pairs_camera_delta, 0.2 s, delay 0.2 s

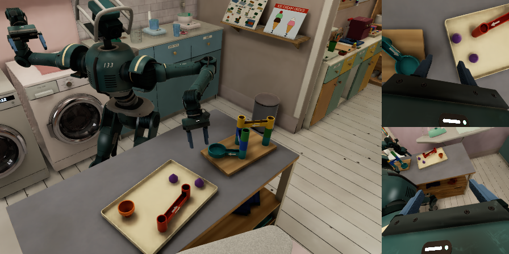R -732 -360 1225, 50 84 -22, -77 32 -55, 110. L 36 74 1181, 15 97 20, -92 21 -32, 61. Base. Camera 889, 1 -82 -57

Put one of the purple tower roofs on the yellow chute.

R: position x=+0 y=+0 z=+0 | L: position x=-80 y=+45 z=-23 rotation rx=-8.2 ry=+11.7 rz=+5.6 | base forward=+0 left=+0 turn_left=+0.0
